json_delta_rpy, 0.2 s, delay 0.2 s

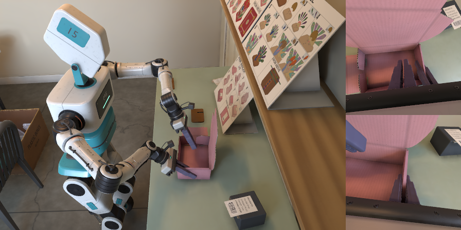R 565 -151 29, 77 5 -64, 7 -100 0, 8. L 559 -61 131, 44 -20 -88, 5 -97 24, 5. Base. Camera 671 -1124 1171, -15 77 -62, 99 14 -6

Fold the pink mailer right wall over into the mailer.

{"right": {"grip": 0.04}, "left": {"position": {"x": 11.0, "y": -26.5, "z": -23.0}, "rotation": {"roll": -3.5, "pitch": 3.9, "yaw": -0.7}, "grip": 0.01}}
